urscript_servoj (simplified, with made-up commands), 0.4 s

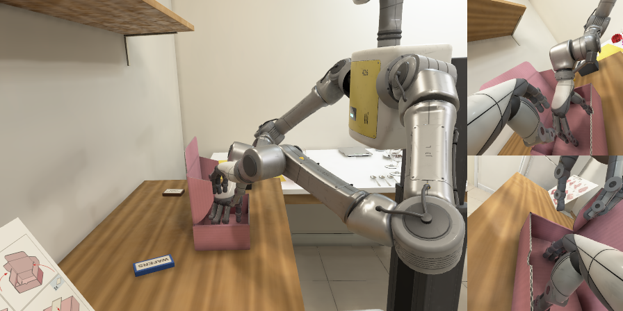R joints 45 30 -70 109 36 -56 28, 537 54 18, -1 3 -100, 52 85 2, 87, tips 10 -3 134, 25 99 136, 6 101 135, -11 102 131. L joints 19 50 -33 130 54 -44 1, 543 125 146, 23 -36 -90, -48 77 -43, 42, tips 14 -22 134, 25 -79 135, 7 -80 135, -11 -80 132. Torso joints 794. Base. Camera 526 1009 489, -1 -97 -25, -100 2 -5
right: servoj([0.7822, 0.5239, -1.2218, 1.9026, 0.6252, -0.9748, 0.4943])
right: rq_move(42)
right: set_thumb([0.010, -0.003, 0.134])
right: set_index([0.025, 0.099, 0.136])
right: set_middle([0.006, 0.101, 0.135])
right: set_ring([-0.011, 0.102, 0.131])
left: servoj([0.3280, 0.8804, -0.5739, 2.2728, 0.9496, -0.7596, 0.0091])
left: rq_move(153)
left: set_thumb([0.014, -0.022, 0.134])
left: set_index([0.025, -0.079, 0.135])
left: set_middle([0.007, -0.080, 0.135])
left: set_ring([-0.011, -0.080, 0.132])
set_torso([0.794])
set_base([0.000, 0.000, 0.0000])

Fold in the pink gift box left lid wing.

right: servoj([0.7685, 0.5232, -1.2229, 1.8915, 0.6180, -0.9535, 0.4887])
right: rq_move(84)
right: set_thumb([0.010, 0.010, 0.135])
right: set_index([0.025, 0.096, 0.136])
right: set_middle([0.006, 0.099, 0.136])
right: set_ring([-0.011, 0.103, 0.131])
left: servoj([0.3429, 0.8939, -0.5796, 2.2733, 0.9815, -0.7666, 0.0028])
set_base([0.000, 0.000, -0.0003])
